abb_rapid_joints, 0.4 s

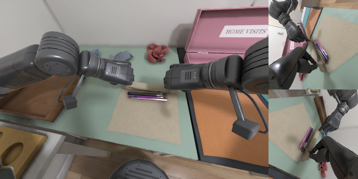R joints 121 49 -80 128 83 -57 -15, 495 -60 843, 52 0 -85, 0 100 0, 0, tips 14 39 125, 17 52 126, 6 44 63, -10 43 56, -22 42 51. L joints 119 59 -78 129 90 -57 -24, 494 112 844, 52 0 -85, -1 100 0, 0, tips 14 -39 125, 17 -52 126, 6 -45 63, -10 -43 56, -22 -41 51. Torso joints 74. Base. Head 12 32. Camera 261 18 1115, 59 17 -79, 19 -98 -7
T_ROB_R: MoveAbsJ [120.8,48.7,-80.4,128.0,83.3,-57.0,-14.8], vmax, fine, tool0;
T_ROB_R: g_MoveTo 0.0;
T_ROB_R: Set_thumb [13.8,39.4,125.3];
T_ROB_R: Set_index [17.1,51.8,125.8];
T_ROB_R: Set_middle [6.2,44.5,63.1];
T_ROB_R: Set_ring [-10.0,43.2,56.0];
T_ROB_R: Set_little [-21.7,41.8,51.2];
T_ROB_L: MoveAbsJ [119.2,58.6,-78.2,129.3,89.9,-56.6,-24.5], vmax, fine, tool0;
T_ROB_L: g_MoveTo 0.0;
T_ROB_L: Set_thumb [14.3,-38.7,125.3];
T_ROB_L: Set_index [16.6,-51.7,125.7];
T_ROB_L: Set_middle [6.4,-44.7,63.1];
T_ROB_L: Set_ring [-10.2,-42.7,55.7];
T_ROB_L: Set_little [-22.1,-41.4,50.6];
Set_torso [74.3];
Set_base [0.0,0.0,0.0];
Set_head [11.6,31.5];

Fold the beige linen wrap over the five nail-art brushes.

T_ROB_R: MoveAbsJ [117.8,50.8,-82.3,140.3,65.5,-57.3,-3.6], vmax, fine, tool0;
T_ROB_R: g_MoveTo 0.5;
T_ROB_R: Set_thumb [17.6,64.2,115.5];
T_ROB_R: Set_index [20.8,27.8,115.1];
T_ROB_R: Set_middle [6.3,44.5,63.1];
T_ROB_R: Set_ring [-10.1,43.5,55.7];
T_ROB_R: Set_little [-21.1,40.9,51.9];
T_ROB_L: MoveAbsJ [116.9,63.5,-80.8,142.1,73.8,-52.7,-15.4], vmax, fine, tool0;
T_ROB_L: Set_thumb [17.7,-64.4,114.6];
T_ROB_L: Set_index [21.1,-28.0,114.8];
T_ROB_L: Set_middle [6.4,-44.4,63.7];
T_ROB_L: Set_ring [-10.2,-42.5,55.9];
T_ROB_L: Set_little [-21.8,-41.4,50.6];
Set_base [-0.1,-0.1,0.0];
